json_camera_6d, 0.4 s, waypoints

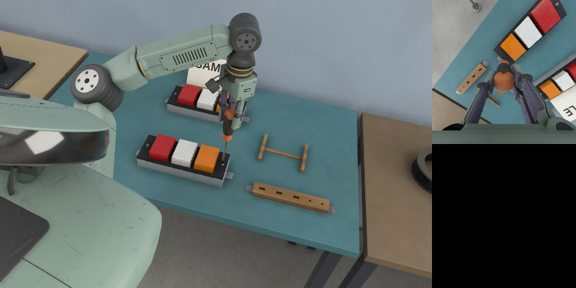R 40 -69 1033, -9 71 70, -52 -64 57, 31. Base. Camera 894, 10 -71 -70
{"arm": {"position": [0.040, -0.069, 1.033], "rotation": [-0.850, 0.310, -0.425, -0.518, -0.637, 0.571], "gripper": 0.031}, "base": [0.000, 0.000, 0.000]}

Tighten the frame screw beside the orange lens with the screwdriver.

{"arm": {"position": [0.038, -0.074, 1.030], "rotation": [-0.521, 0.566, -0.640, -0.849, -0.424, 0.316], "gripper": 0.000}, "base": [0.000, 0.000, 0.000]}
